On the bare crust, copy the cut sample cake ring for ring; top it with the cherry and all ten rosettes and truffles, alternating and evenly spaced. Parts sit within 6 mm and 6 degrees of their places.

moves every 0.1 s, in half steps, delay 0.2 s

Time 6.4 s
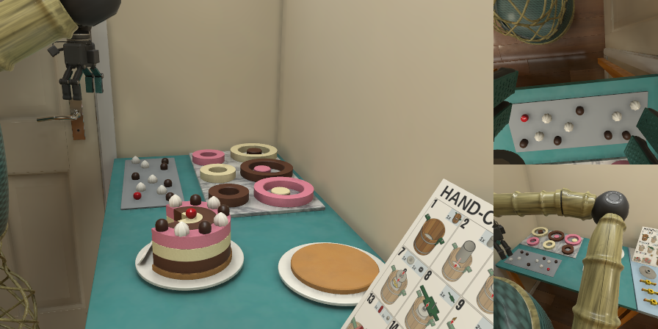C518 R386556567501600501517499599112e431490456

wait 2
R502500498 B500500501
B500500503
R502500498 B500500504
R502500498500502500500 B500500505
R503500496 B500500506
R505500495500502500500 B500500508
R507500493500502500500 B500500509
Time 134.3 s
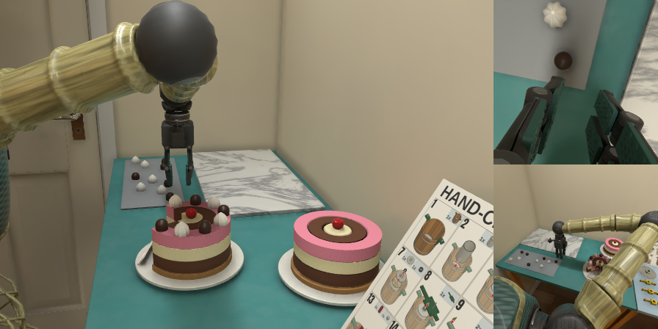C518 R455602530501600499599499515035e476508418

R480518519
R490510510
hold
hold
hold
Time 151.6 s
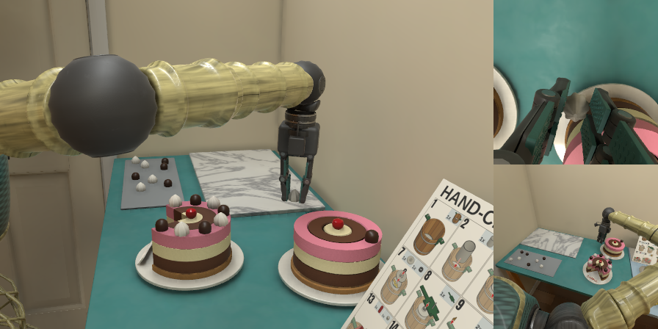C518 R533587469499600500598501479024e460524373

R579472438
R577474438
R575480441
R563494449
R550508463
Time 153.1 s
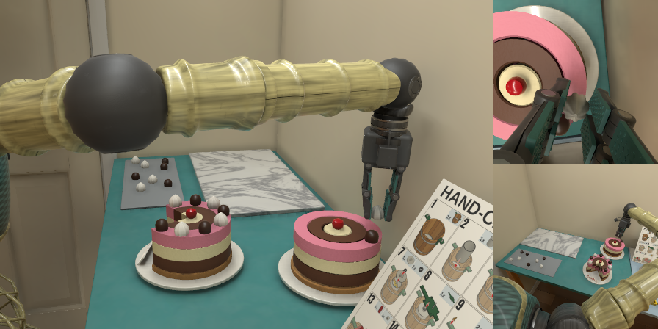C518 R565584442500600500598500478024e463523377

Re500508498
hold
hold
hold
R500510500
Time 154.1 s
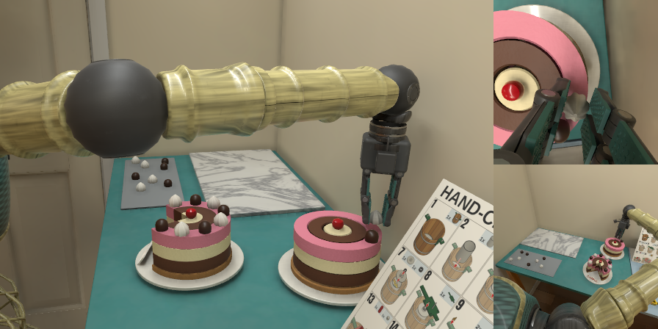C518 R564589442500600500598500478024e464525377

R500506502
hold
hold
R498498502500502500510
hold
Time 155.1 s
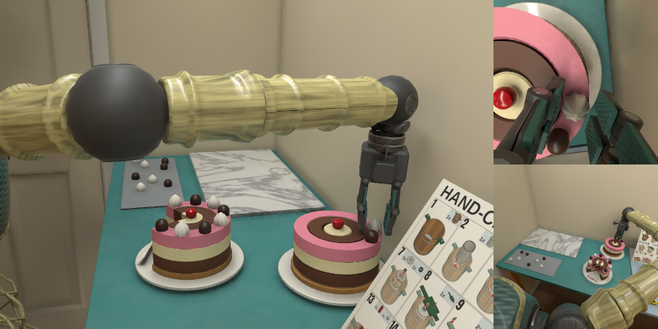C518 R564591442500600500597500477034e464526377

R485438513
R470430529
R447456551500498500500
R427492571
R419514578
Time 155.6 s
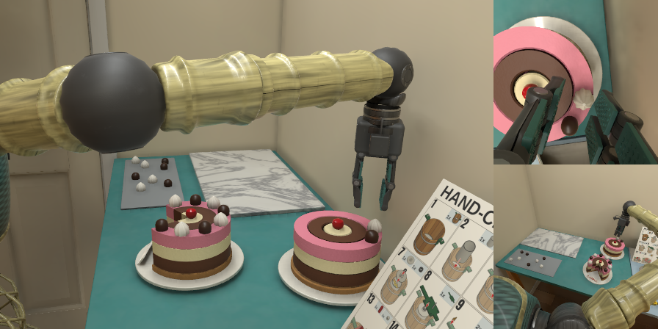C518 R558578448500600501597500477034e462522376

R419516580
R419518578
R420518576500500502500
R422520576e506500509
R422520574
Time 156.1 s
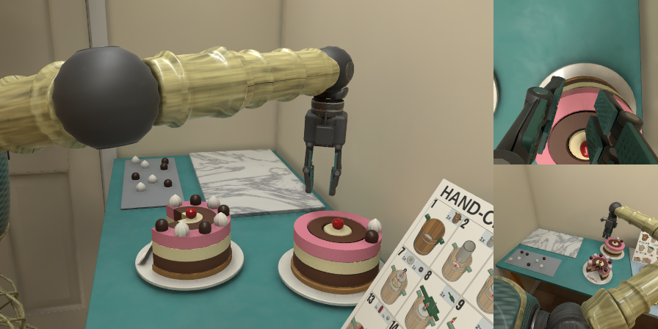C518 R537582469501600500598499478034e462521376

R423522572
R422518576500498500500
R419518578
R419518578
R420518576502500502500
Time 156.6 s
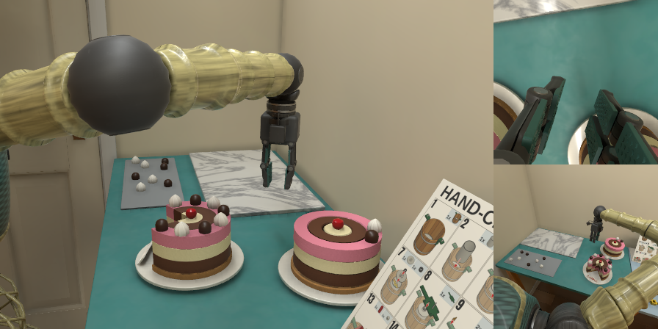C518 R516587490501600499598499479034e465517382

R422518576e520484545
R421518578e523486551
R421518578e522484555
R420518576e521480561
R420518576e521480567
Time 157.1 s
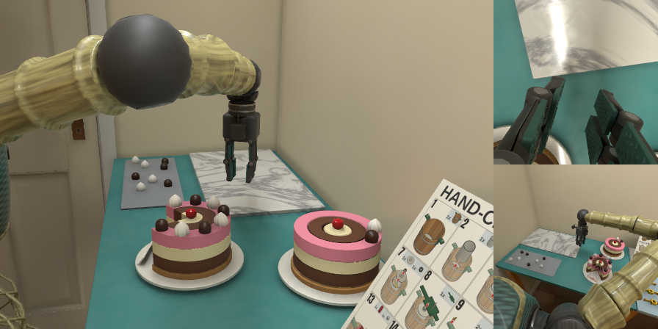C518 R495591511500600500598500479034e470512395

R421518578502498500500
R421520578
R420520576
R422518576
R422516576e512484592
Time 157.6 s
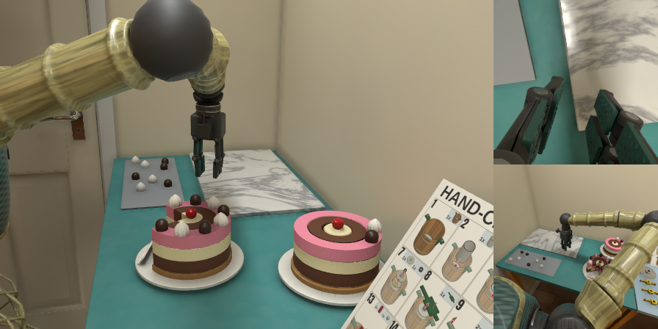C518 R471597533501600500598499480034e475505416

R421518578500498502500e512488596
R424518577e510492596
R427518571e506494593
R437520561
R450522547
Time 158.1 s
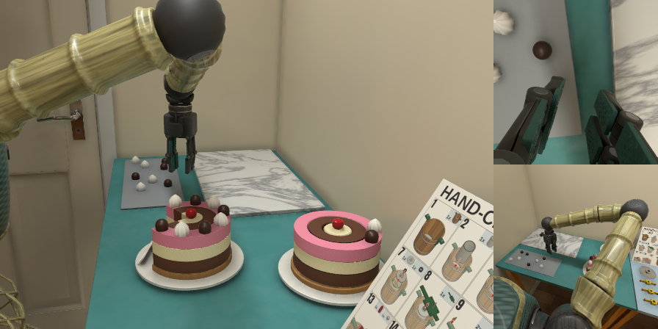C518 R451601553500600499598500481034e478502442

R467522534
R480518520
R490510508
hold
hold
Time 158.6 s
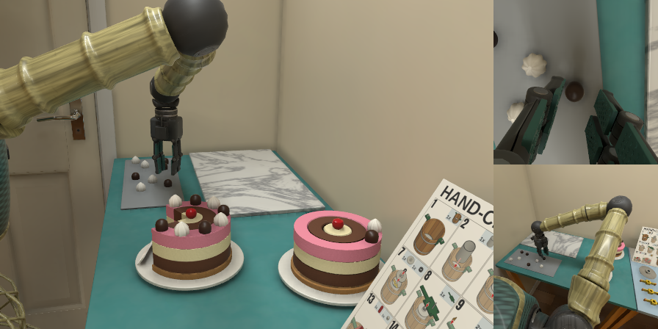C518 R445606560500600500598500481034e478502454

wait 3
R500500500
R502500498
hold
R500500500
hold
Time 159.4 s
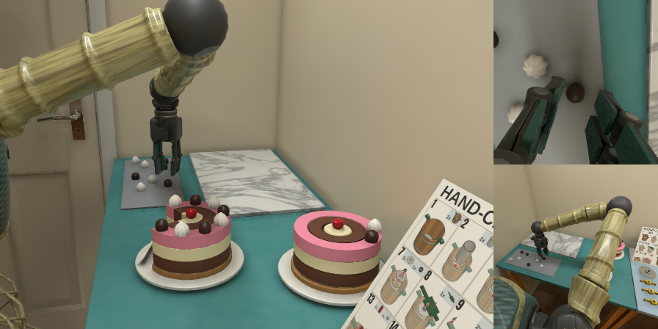C518 R445606559500600500598500481034e478502453

hold
R498512502
R497526504
R498534502
R500534502
R500528500
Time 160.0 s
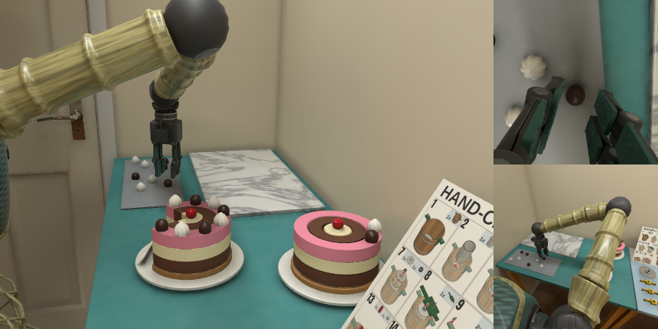C518 R445609560500600500598500481034e479504455

R500518500
R498508500
hold
hold
R500500500500500498485
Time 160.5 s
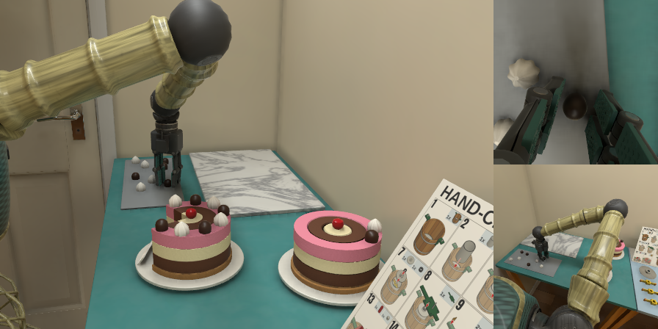C518 R445615560500600500598500481034e479506457

hold
R498500502500500500500
hold
R502498498500500500496
R513496488500498500500
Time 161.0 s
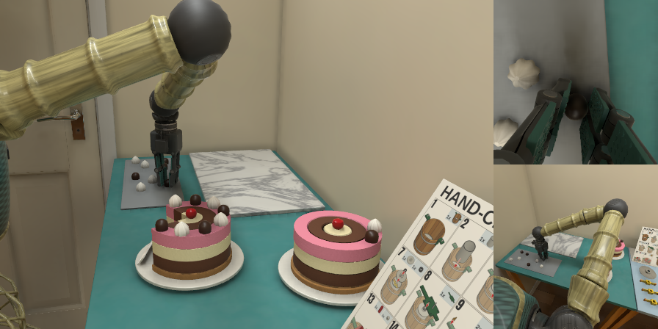C518 R444615560500600500598500481022e479506457

R527492475
R547484458500496500500
R562480443500494500500e502508415
R570478434500492500500e500512404
R574478433500492500500e496512405
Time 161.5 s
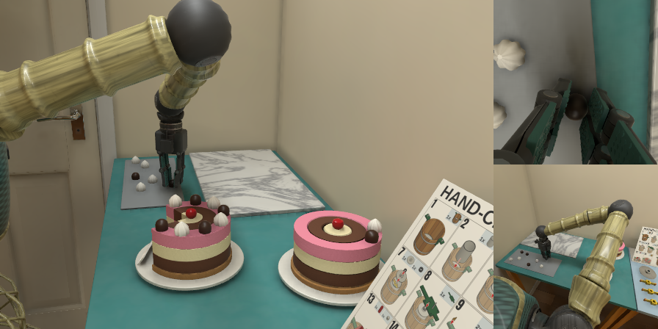C518 R452613553500600500599500483022e480507443

R576476433498492500500
R577476431498492500500
R575474431498492500500
R575476431500492500500
R576476433500492498500
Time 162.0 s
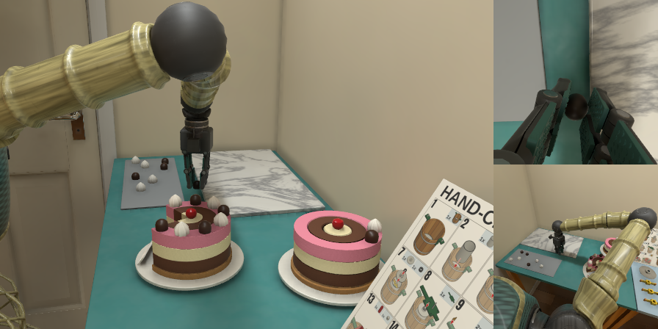C518 R473606534499600500600501491022e477510418

R577476431498492498500
R577476431498492500500
R577476431498492500500e482522437
R576476433498492498500
R574476433498492498500
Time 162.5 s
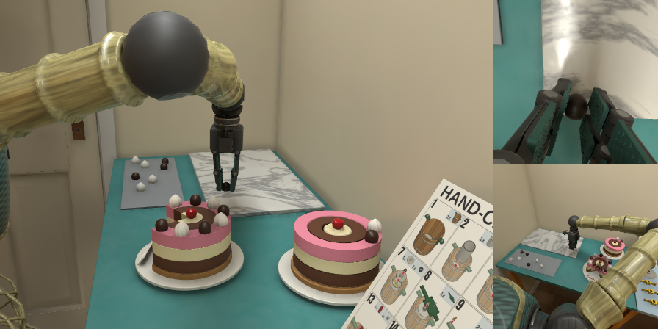C518 R494600515499600501600501499022e472514398

R574474433500492500500
R576474433500492500500
R577476431498492500500
R576476433498492498500
R576474433498492498500
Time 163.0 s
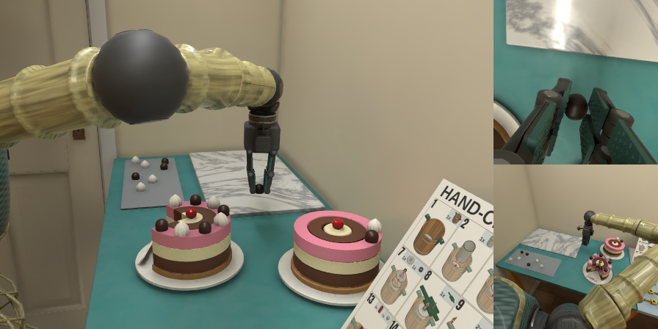C518 R515594496499600501600501506022e467518386

R574474433498492498500
R574476433498492500500
R576476433500492500500
R576474433500492498500
R576474433498494498500
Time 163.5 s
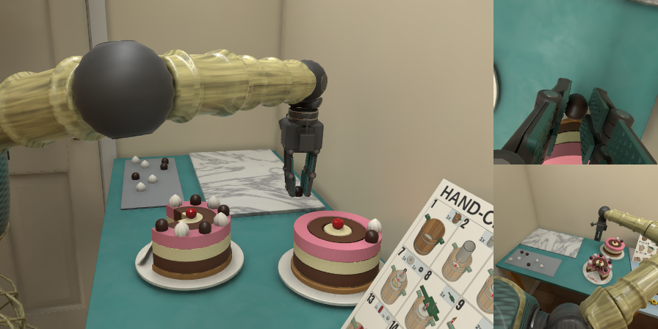C518 R536587477499600500599501514022e464521380

R574476435498494498500e502506500
R571480441498492498500
R559490448498494498500
R547498460498496498500
R532506474
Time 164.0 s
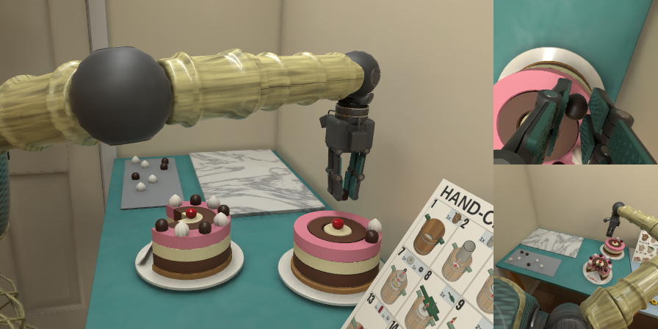C518 R556582459499600501598501521022e465522380

R519508485
R509504494
hold
hold
hold
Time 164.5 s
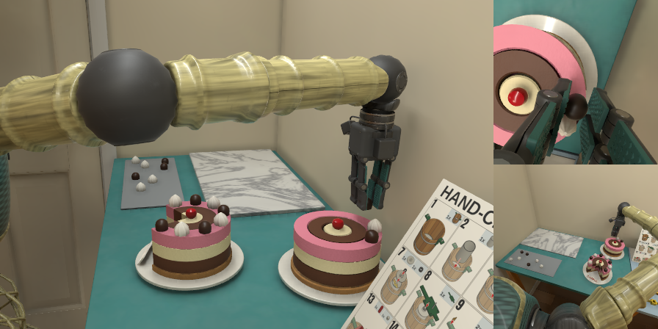C518 R562583453500600500598500522022e466522381

hold
hold
R495498503
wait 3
R500508500
R500520500
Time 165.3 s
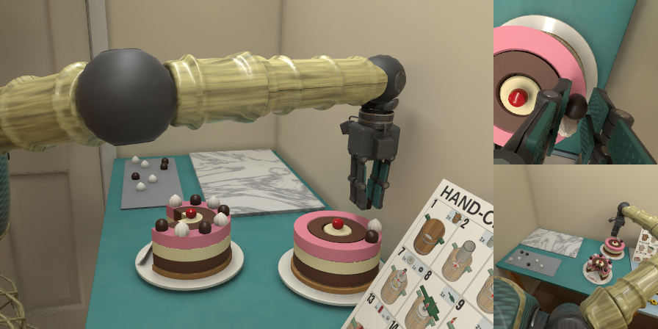C518 R562583453500600500598500522022e465522381

R498526500
R498526500
R498520500
R500512502
R500506502
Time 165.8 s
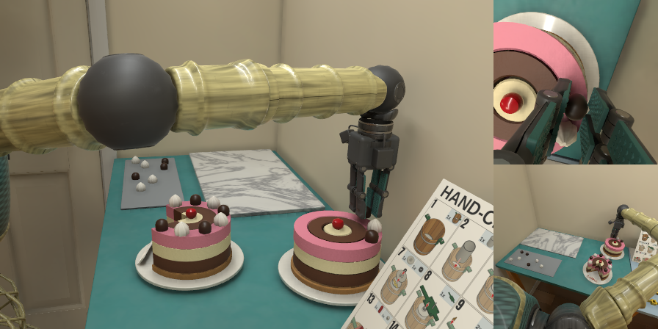C518 R562589453500600500598500522022e466524381

hold
hold
hold
R498498502500500500510
R498498502500500500509
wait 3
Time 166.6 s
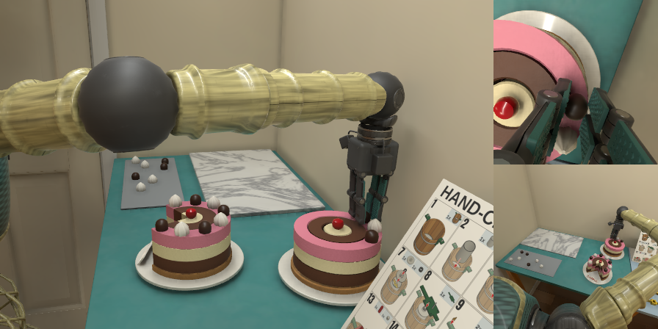C518 R562591453500600500598500522022e466524381

hold
hold
hold
R500488502
R500470502
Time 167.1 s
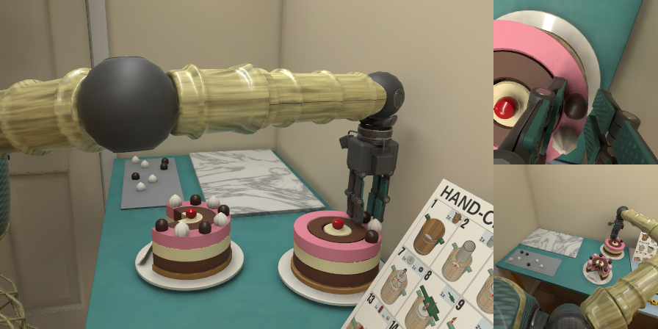C518 R562591453500600500598500522031e466524381

R491448506
R475430515
R451444533500498500508
R427478551
R415506561
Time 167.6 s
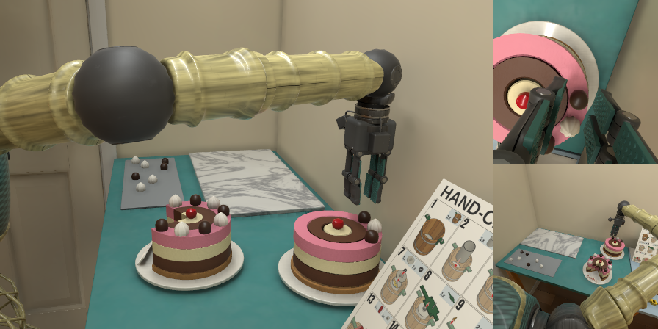C518 R557578456500600500597500522033e464521379

R412516564
R410518564500500502500
R408516563e499504496
R408516565e502504500
R410518564
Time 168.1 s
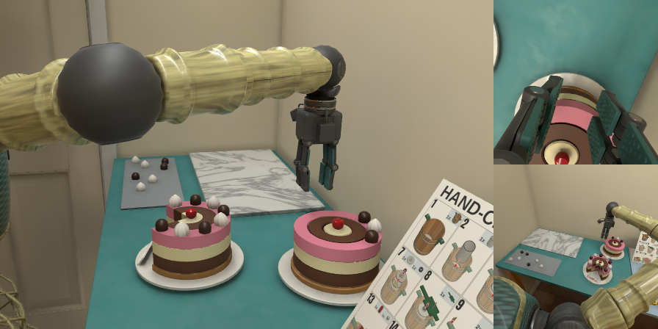C518 R533581473501600500597499523039e462521376

R410518564
R410518564
R408518565
R410516566
R410516564
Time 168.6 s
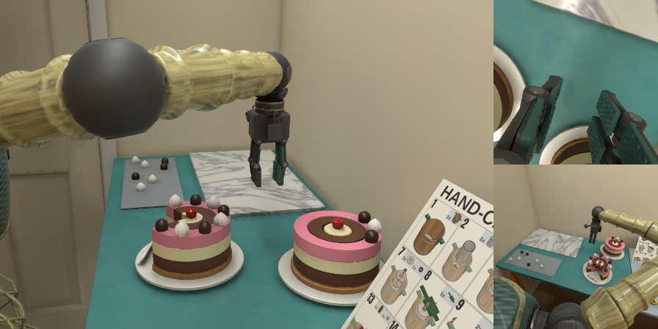C518 R509586490501600500597499523039e464518380

R410518564500498502500
R408518563e520488543
R408518565e521486547
R410518564
R410518564
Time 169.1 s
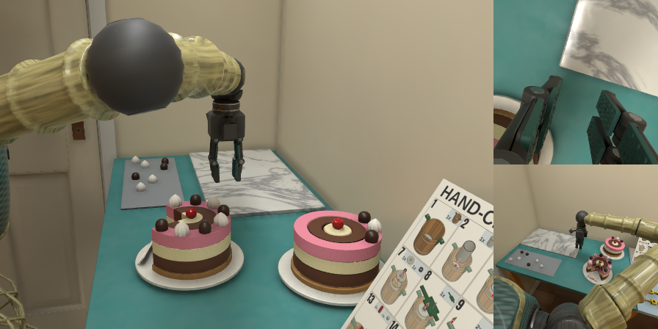C518 R485591508500600500597500523039e468513391

R408518565
R410518566
R410518564
R410518564e518480585
R410516566e517482591
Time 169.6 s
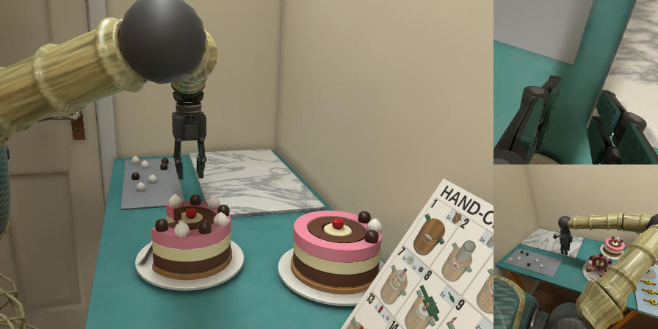C518 R461595525500600500597500524039e473505410

R410518566e513482598
R410518564e509478602
R413518560e504482603
R422520554500500500500e506492595
R436522547
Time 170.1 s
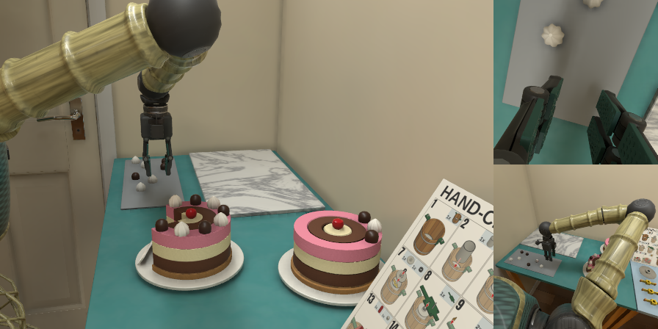C518 R437600542500600500597500524039e476499437

R452522535
R467520522
R482514511
hold
hold
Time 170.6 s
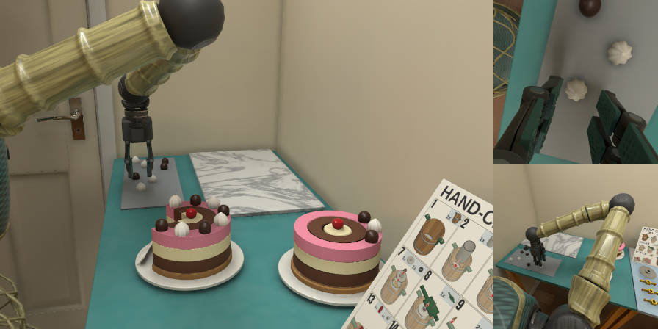C518 R426605550500600500597500524039e477499453

hold
hold
R500500502
hold
hold
R500500500
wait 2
R502516500
R504530501
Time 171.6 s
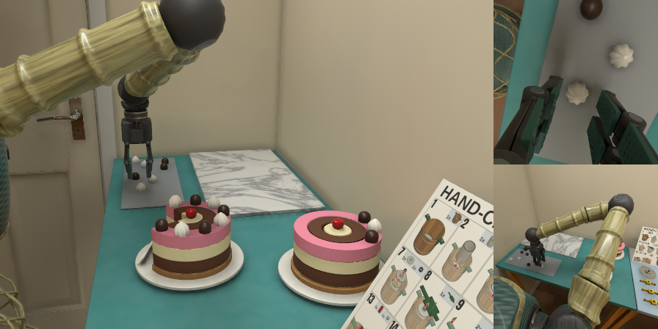C518 R426605550500600500597500524039e477499453

R504538501
R502536500
R500528500
R500520500
R500512500
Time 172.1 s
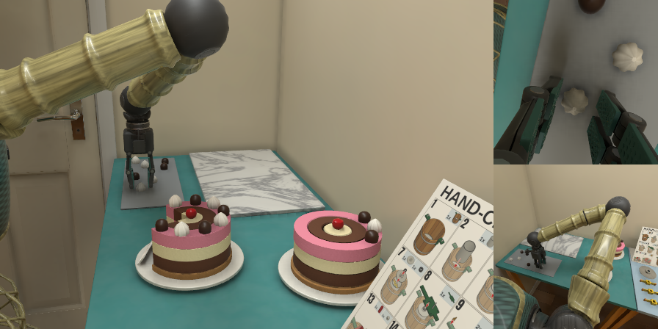C518 R427614550500600500597500524039e478503456

hold
hold
R498498502500500500484
hold
hold
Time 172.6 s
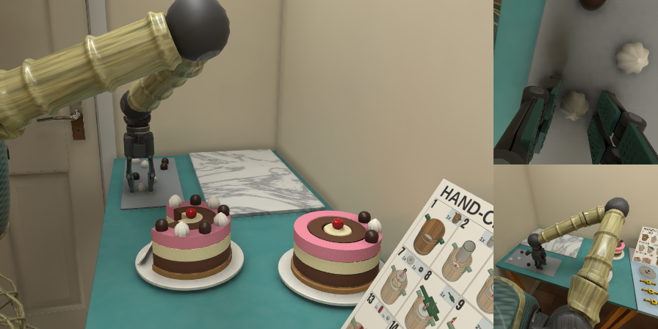C518 R427615550500600500597500524033e479504456

hold
R502498498
R516496489500498500496
R533490478500496500500
R554484462500494500500
R572478447500492500500
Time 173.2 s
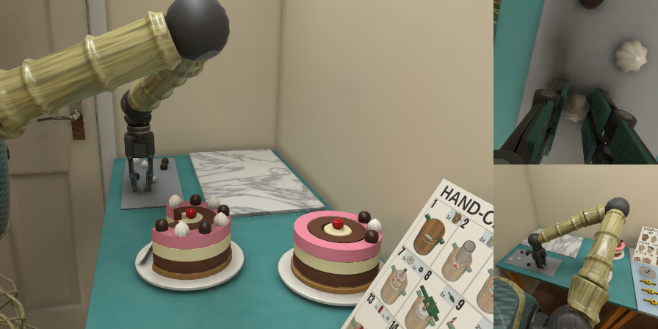C518 R430614548500600500597500525025e479504451

R583476441500492500500e497512389
R587474440500492500500e493516391
R590476438498492498500e490518396
R588474438498490498500e485514401
R588474438498490500500
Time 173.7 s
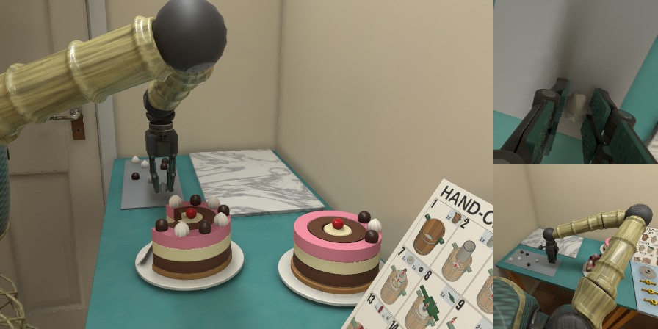C518 R450609534499600501595500532024e477508422

R587474440498492500500
R589474440500492498500
R590474438498490498500
R588474438498490500500
R587474440498492500500
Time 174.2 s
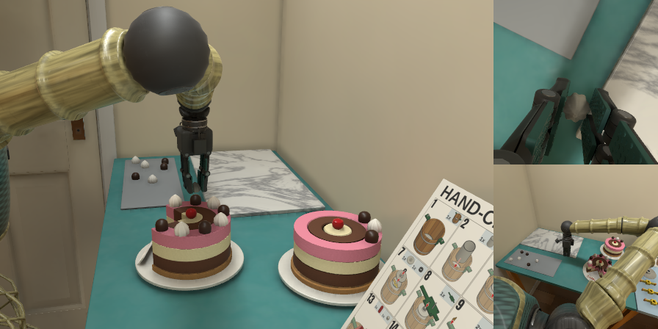C518 R474602517500600501592500540024e472512399

R589474440498492498500e480524445
R589474440498490498500
R590474438500490500500
R589472440500492498500
R589474440498492498500
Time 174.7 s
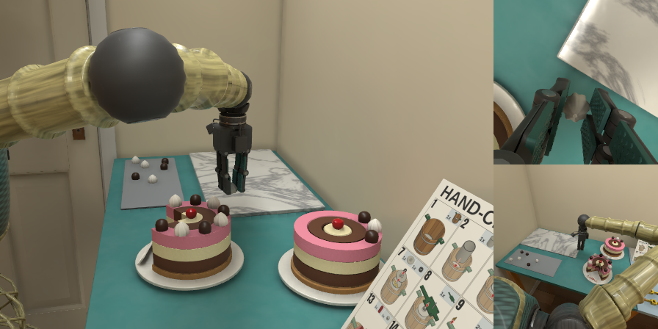C518 R498595499499600500588500548024e466518384

R589474440498492498500
R589474440498490498500
R588472438498490498500
R587472440498492498500
R589474440498492500500
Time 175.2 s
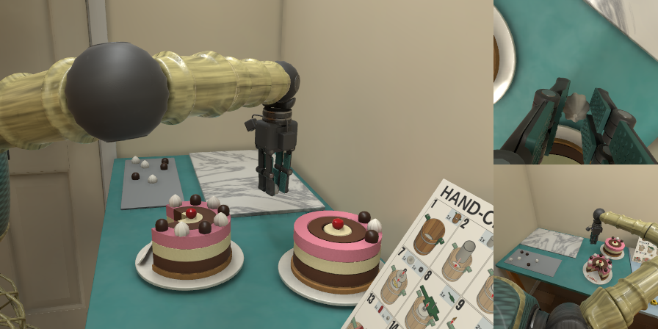C518 R523588482500600501583500555024e463521378

R587474442498492500500
R582478445498492498500
R572486453498492498500
R561496461498494498500
R542504474
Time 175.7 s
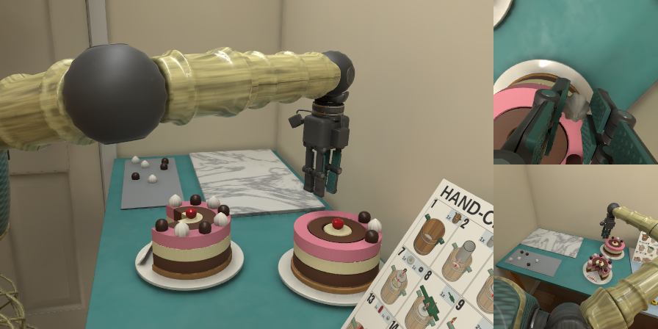C518 R546582466499600501579500561024e464521379

R523508486
R509504496
R504500501
hold
hold
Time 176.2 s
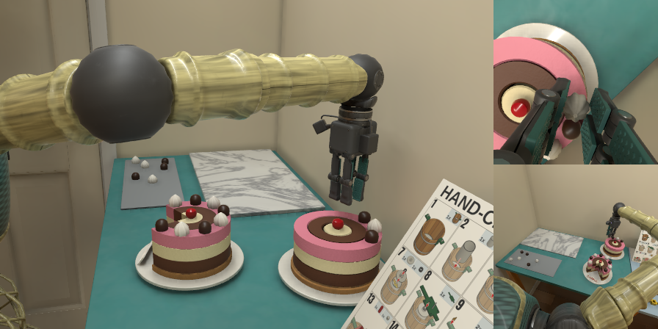C518 R554584460500600500578500563024e465521380

hold
hold
R498498502
R496496501
hold
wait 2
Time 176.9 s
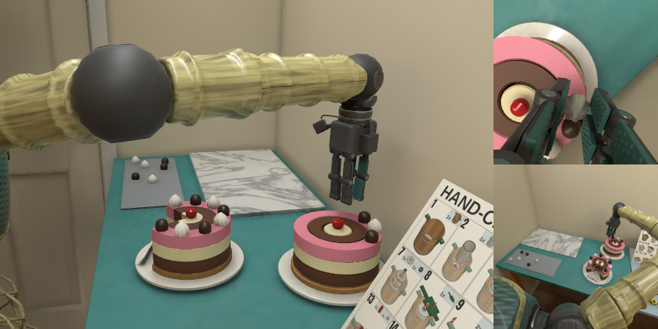C518 R554583460500600500578500563024e464521380

R500510502
R500520500
R498526500
R498526500
R498520502
R498514502
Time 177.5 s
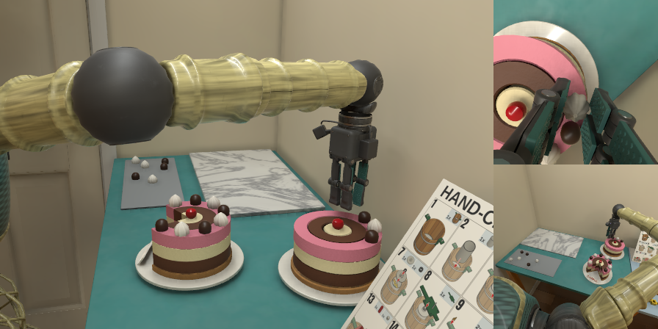C518 R554588460500600500578500563024e465523380

hold
hold
R500498502
hold
R498498502500500500510
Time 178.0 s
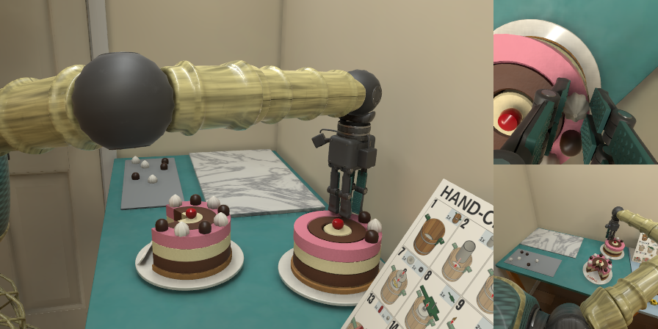C518 R554591460500600500578500563024e465523380

hold
hold
hold
R500494502
R500478500e500504498
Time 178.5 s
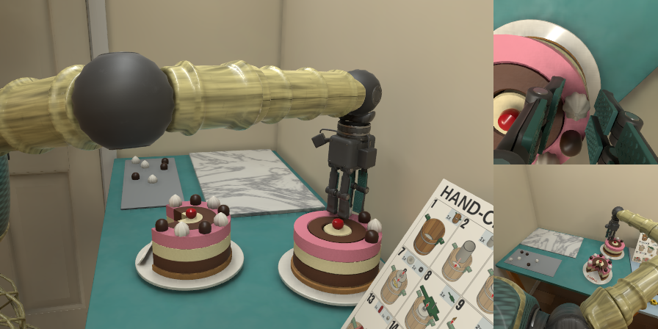C518 R554591460500600500578500563035e465523380

R496460501e498498498
R484442511
R468432526
R446456546
R425492563
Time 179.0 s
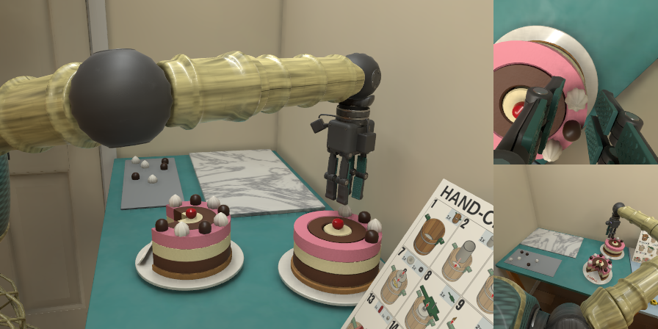C518 R551579462500600500578500563035e464521379

R417514569
R417516569
R416516567
R415516569
R415516571
